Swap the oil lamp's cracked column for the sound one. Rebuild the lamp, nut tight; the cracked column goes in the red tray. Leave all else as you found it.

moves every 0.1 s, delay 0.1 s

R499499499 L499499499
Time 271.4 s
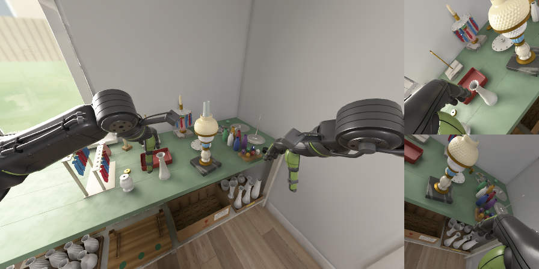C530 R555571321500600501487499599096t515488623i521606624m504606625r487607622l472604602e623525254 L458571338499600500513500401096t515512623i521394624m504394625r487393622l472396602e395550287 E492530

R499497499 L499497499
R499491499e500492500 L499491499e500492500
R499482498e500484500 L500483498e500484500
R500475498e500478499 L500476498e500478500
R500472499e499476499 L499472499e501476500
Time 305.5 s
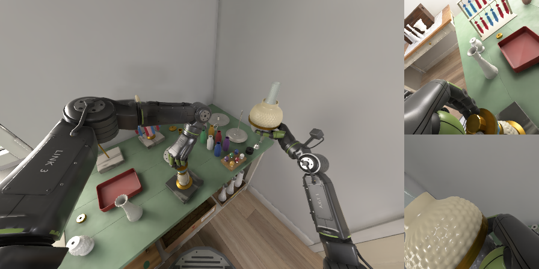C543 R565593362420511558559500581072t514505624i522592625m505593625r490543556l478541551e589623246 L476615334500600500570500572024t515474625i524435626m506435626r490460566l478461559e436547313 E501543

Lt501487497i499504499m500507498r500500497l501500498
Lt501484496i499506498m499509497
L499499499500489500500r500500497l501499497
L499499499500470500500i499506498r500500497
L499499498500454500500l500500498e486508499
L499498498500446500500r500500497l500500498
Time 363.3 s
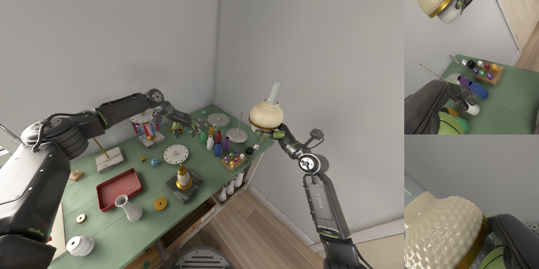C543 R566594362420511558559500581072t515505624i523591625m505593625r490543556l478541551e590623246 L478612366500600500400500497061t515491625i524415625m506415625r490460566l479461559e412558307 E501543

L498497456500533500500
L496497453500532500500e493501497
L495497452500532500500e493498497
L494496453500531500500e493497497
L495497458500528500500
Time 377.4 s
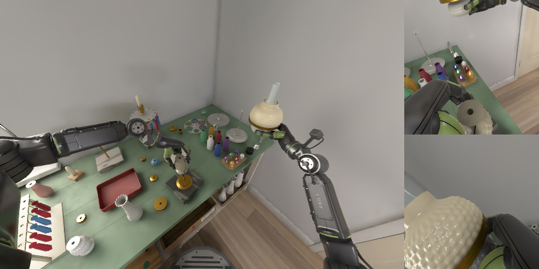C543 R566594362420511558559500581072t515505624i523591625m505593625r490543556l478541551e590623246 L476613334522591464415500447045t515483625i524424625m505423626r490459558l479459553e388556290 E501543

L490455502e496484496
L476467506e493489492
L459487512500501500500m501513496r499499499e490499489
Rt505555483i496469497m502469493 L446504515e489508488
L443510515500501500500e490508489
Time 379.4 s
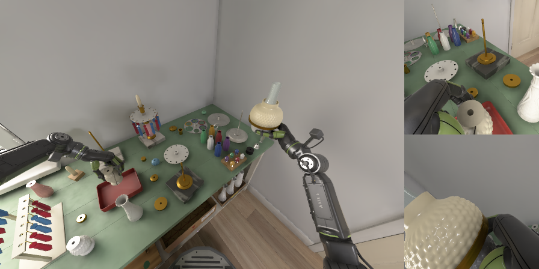C543 R566593363420511558559500581072t514505624i523591625m506593625r490543556l478541551e590623246 L400635328521590463413501451045t515483625i524424625m507423626r490458556l478458551e374565268 E501543

L501506499e503502505
hold
hold
hold
Rt507556483 L501506499
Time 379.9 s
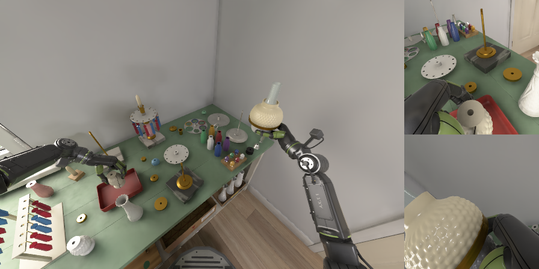C543 R566593363420511558559500581072t514505624i523591625m506593625r490543556l478541551e590623246 L400641328521591463413500451045t515483625i524424625m507423626r490458556l478458551e375567270 E501543

L501515499
L501520498
L500520499
L500518499
L501515499
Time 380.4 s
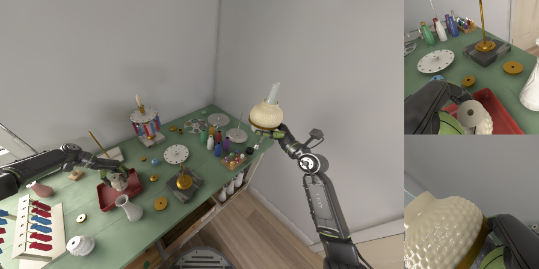C543 R566594363420511558559500581072t515505624i523591625m506593625r490543556l478541551e590623246 L400650328521591463413500451045t515483625i524424625m507423626r490458556l478458551e378573273 E501543

L501507499
L500502498
hold
hold
L500503497500501500500t501479496i498510499m500509498r500499500
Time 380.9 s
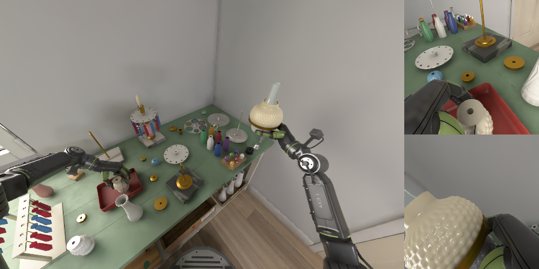C543 R566594363420511558559500581072t515505624i523591625m506593625r490543556l478541551e590623247 L400653329521591463413500451045t516484625i524424625m507424625r490458556l478458551e379574275 E501543

L500503497500502500500t500493499i499503499m500503499
L500502497500502500500t500501500i500499500m500499500r500501500
L501502497500502500500t499503500i500497500m500497500r500501500
L500502497500503500500t499505500i500495500m500495500
L500498498500503500500t499516500i500483500m500484500r500500503l500501504
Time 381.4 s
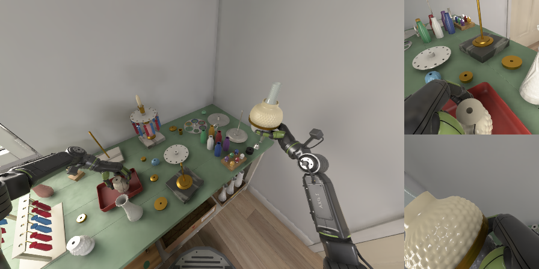C543 R566594363420511558559500581072t515505624i523591625m506593625r490543556l478541551e590623246 L400654329519591462411500455051t516487625i524420625m507420625r490458556l478458551e380575275 E501543

L500483499t499517500i500483500m500483500r500501504l500501503
L501468499500501501500r500501507l501502506
L500458499500501501500t500505500l500500503e489477492
L500455498500501500500r500500504l500500503e490477491
L500454498t500499500r500500502l500500502
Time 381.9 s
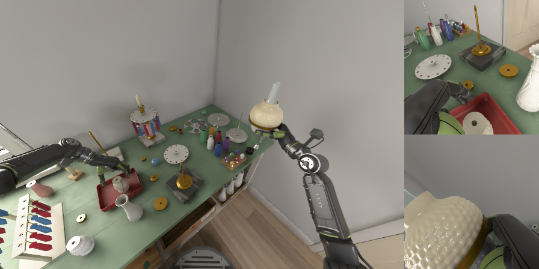C543 R566593363420511558559500581072t515505624i523591625m506593625r490543556l478541551e590623246 L400638329518591462410500457085t515504625i524404625m507404625r490459564l478460557e375566272 E501543

L500454498r500500502
L499454495500501500500
L498458488500502500500l501500501
L496469472500510500500
L494481456500519500500
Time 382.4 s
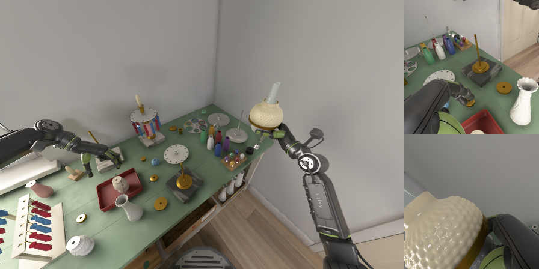C543 R566593363420511558559500581072t515505624i523591625m506593625r490543556l478541551e590623246 L399618325517591462409500460084t515503625i524404625m507403625r490459566l479460559e371559265 E501543

L493491446500525500500l500501501
L493496443500529499500
L492499441499531499500
L492500441499531500500
L492500441499531500500
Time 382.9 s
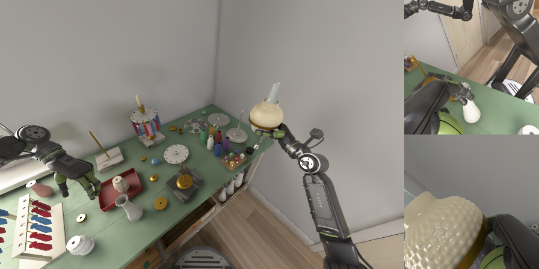C543 R566593363420511558559500581072t515505624i523591625m506593625r490543556l478541551e590623247 L394615293494591459401500513084t515503625i524404625m507403625r490459566l479461560e366556249 E501543

L493502442500530500500
L494513451500525500500
L496526463499519500500
L498536479499511499500
L499540492
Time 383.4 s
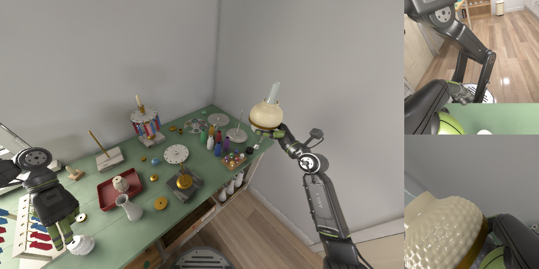C543 R566593363420511558559500581072t515505624i523591625m506593625r490543556l478541551e590623247 L390622273479591464413500550084t515503625i524404625m507403625r490459566l479461560e365554239 E501543

L500535498
L501526499500500500500
L501513498
hold
L500499498
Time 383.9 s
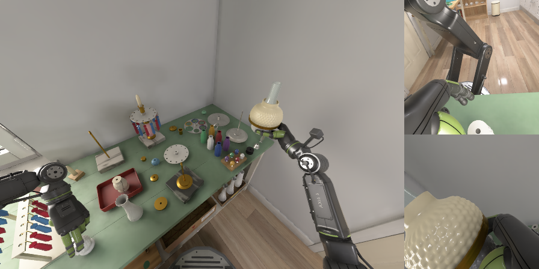C543 R566593363420511558559500581072t515505624i523591625m506593625r490543556l478541551e590623247 L390636272479591463414500551084t515503625i524404625m507403625r490459566l479461560e365557243 E501543

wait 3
L501499499
hold
L501499499
hold
hold
L499512499t500496500i500504500m500504500
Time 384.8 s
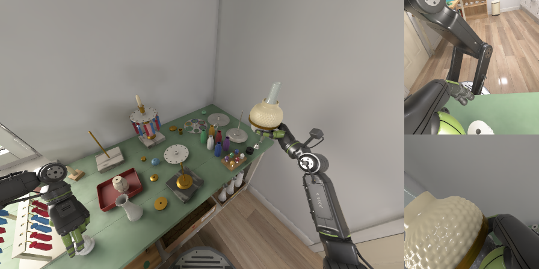C543 R566593363420511558559500581072t515505624i523591625m506593625r490543556l478541551e590623247 L390636272479591464414500551084t515503625i524404625m507403625r490459566l479461560e365557243 E501543

L499525500t500495501i499503501m500503500l500500499
L499532500t500497500i500503500m500504500l501500500
L500532499t500493500i500504500m500504500r500500499l500500499
L501527499t500500499i500501499m500501500r500500501l501500500
L501521499t500494500i500503500m500504500r500500499
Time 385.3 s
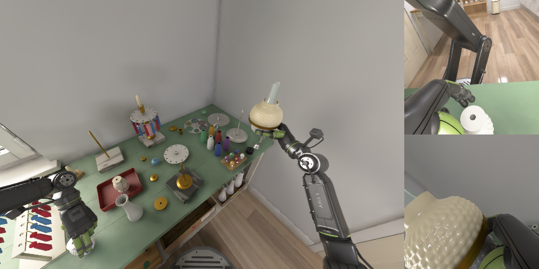C543 R566593363420511558559500581072t515505624i523591625m506593625r490543556l478541551e590623247 L390652272478590463414500551071t515495625i524409625m507409625r490460565l479461559e367563250 E501543

L500511499t500503500i500499500m500499500r500500501l500500501
Lt500503500i500499500
hold
hold
Lt500497500i500505500m500505500
hold
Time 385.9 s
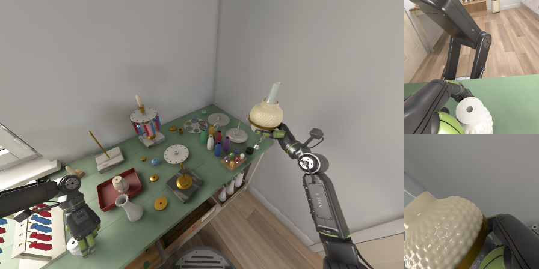C543 R566593363420511558559500581072t515505624i523591625m506593625r490543556l478541551e590623247 L389655272478591464414500551075t515498625i524408625m507408625r490460566l478461560e367564252 E501543

Li500505500m500505500
Lt500497500i500505500m500505500
Lt500497500i500505500m500505500
Li500505500m500505500
Lt500497500i500505500m500505500
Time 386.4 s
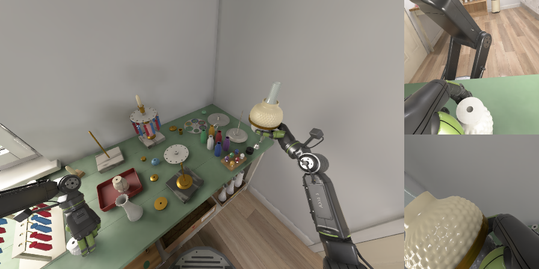C543 R566593363420511558559500581072t515505624i523591625m506593625r490543556l478541551e590623247 L389655272478591464414500551061t515493625i524417625m507417625r490460566l478461560e367564252 E501543

Lt500497500i500505500m500505500
Lt500497500i500505500m500505500
Lt500497500i500501500m500505500
Lt500496500i500499500m500505500
Lt500496500i500499500m500502500
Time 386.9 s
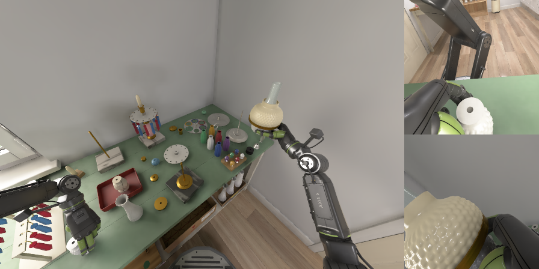C543 R566593363420511558559500581072t515505624i523591625m506593625r490543556l478541551e590623247 L389655272478591464414500551052t515490625i524422625m507423625r490460566l478461560e367564252 E501543

Lt500496500m500500499
Lt500495500m500499500
Lt500496500i500502500m500503500
Lt501488498i499507499m499509498r500500498l501499498
Ri498469497m500469493 Lt501479496i499512498m499514496r500500497
Lt502475494i499512498m499514495l501500497
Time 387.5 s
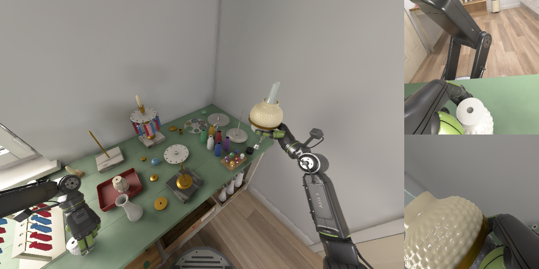C543 R566593363420511558559500581072t515505624i523591625m506593625r490543556l478541551e590623247 L389655272478591464414500551044t515484624i524423625m506426625r490459565l479461558e367564252 E501543

L501496499t501474494i499513498m500515496r500500497l501500497
L501483499r500500497
L500468499r500500497l500500498
L500458499m500516495r500500497l500500498
L501455499
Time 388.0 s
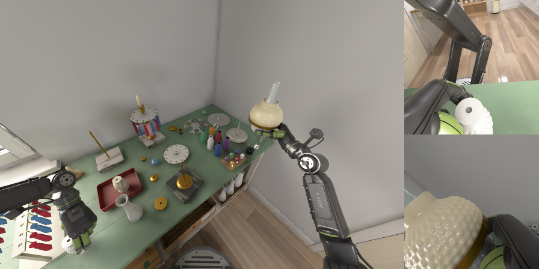C543 R566593363420511558559500581072t515505624i524591625m505593625r490543556l478541551e590623247 L390644272479591464414500551043t515483624i524424625m506426626r490460561l479461555e366560247 E501543

L501454499t502474494r500499497l500499498
L501454499
L503455499
L508457500500498500500r500499498l500499498
L524464502500493500500
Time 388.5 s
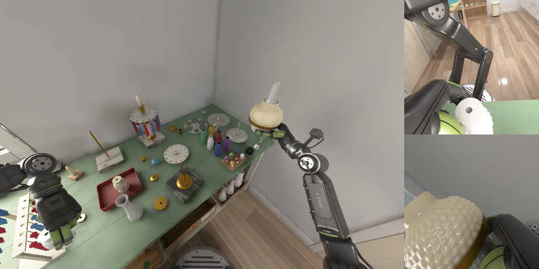C543 R566593363420511558559500581072t515505624i524591625m505593625r490543556l478541551e590623247 L391623272479591464414500551043t515484624i524424625m506426626r490459558l479460553e365555239 E501543

L540473503499489500500
L551479504499487500500r499499499l500499499
L554483506500486500500
L555484506500486500500
L555485506500485500500
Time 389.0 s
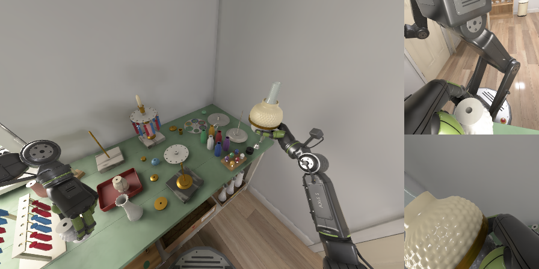C543 R566593363420511558559500581072t515505624i524591625m505593625r490543556l478541551e590623247 L414611275486591460405500532043t515484624i524424625m506426626r490458556l478458551e365554240 E501543

L554485509500485499500
L553484513500484499500
L551483519500483499500e505502530
L549483524500483499500e507500533
L545483530501484500500e510499537
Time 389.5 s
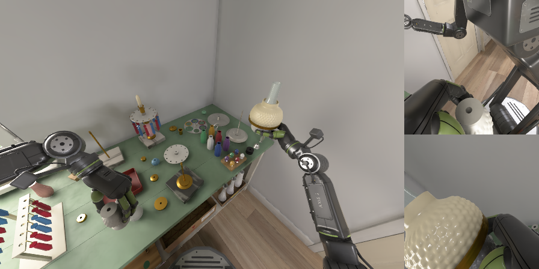C543 R566593363420511558559500581072t515505624i524591625m505593625r490543556l478541551e590623247 L444602284499590457400500501043t515484624i524424625m506426626r490458556l478458551e367556255 E501543

L541483536501484500500
L536483541501483499500
L531484545501484499500
L526484547501485499500
L524484549500485500500
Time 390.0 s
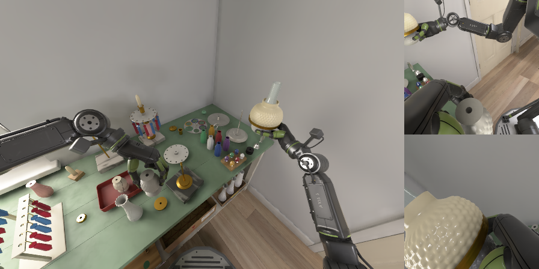C543 R566593363420511558559500581072t515505624i524591625m505593625r490543556l478541551e590623247 L463594306511590459404500473043t515484624i524424625m506426626r490458556l478458551e375556274 E501543

L523484549500485500500
L523485549501485500500e520492529
L521492545501486500500e521493526
L518500540501488500500e519497522
L511511525501492500500
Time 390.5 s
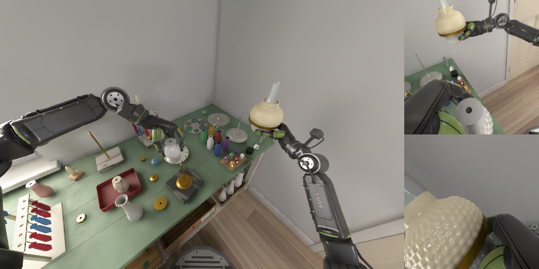C543 R566593363420511558559500581072t515505624i524591625m505593625r490543556l478541551e590623246 L475590331521590462414499450043t515484624i524424625m506426626r490458556l478458551e386554289 E501543

L504516510
L500512501
L498503499
hold
hold
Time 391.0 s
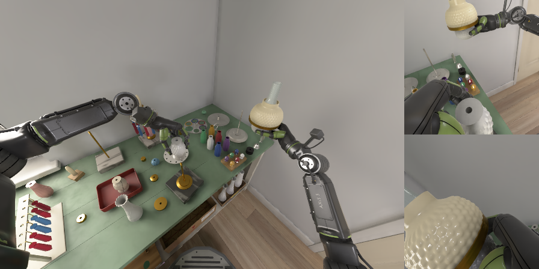C543 R566593362420511558559500581072t515505624i524591625m505593625r490543556l478541551e590623246 L476595334522591464415500447043t515484624i524424625m506426626r490458556l478458551e388556290 E501543

hold
Lt503474494r500499500
L499498498
hold
L499498498
hold
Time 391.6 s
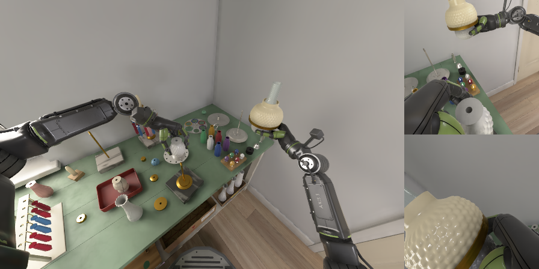C543 R566593362420511558559500581072t515505624i524591625m505593625r490543556l478541551e590623246 L476595334522591464415500447043t515484624i524424625m506426626r490457556l478458550e387556290 E501543

hold
L500507499
L500516499
L500520500
L500517500
L500513499
